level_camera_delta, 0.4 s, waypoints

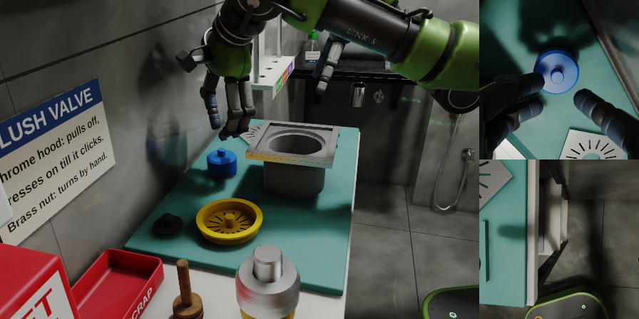R 173 254 838, -34 94 -2, 18 9 98, 126, tips 0 -75 146, 12 74 147, -12 74 147. L -36 250 586, -11 99 0, -57 -7 82, 24, tips 0 21 144, 12 -20 146, -12 -20 146. Camera 1199, -2 47 88, 100 3 0

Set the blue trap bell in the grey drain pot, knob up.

R500500500 L493532500495497484488t500491499i500507499m500507499
